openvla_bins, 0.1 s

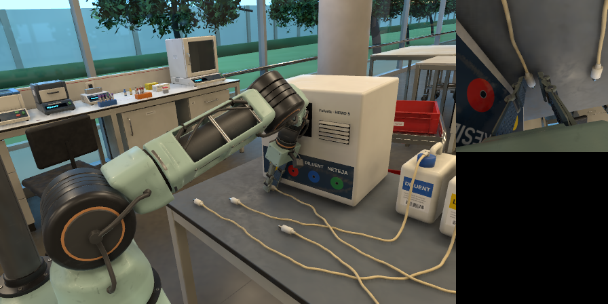R 155 115 1065, -15 78 61, -76 30 -57, 28. Base. Camera 532, -8 -93 -36

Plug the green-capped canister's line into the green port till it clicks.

128 128 128 128 128 128 0 128 128 128
